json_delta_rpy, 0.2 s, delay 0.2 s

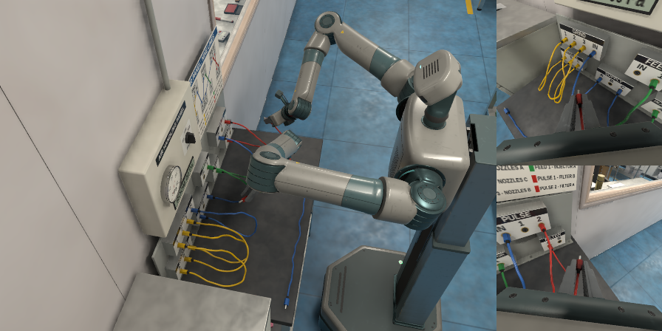R 614 -329 207, 55 -44 -71, -62 -79 1, 16. L 612 89 209, 51 46 -73, 73 -68 7, 16. Base. Camera 325 1038 1515, 18 -63 -75, -97 -23 -4

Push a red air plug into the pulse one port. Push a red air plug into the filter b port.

{"right": {"position": {"x": 12.9, "y": -6.4, "z": 2.8}, "rotation": {"roll": 0.4, "pitch": -0.1, "yaw": 8.4}, "grip": 0.00}, "left": {"position": {"x": 17.2, "y": -46.6, "z": 4.3}, "rotation": {"roll": -0.5, "pitch": -0.3, "yaw": -8.3}, "grip": 0.00}}
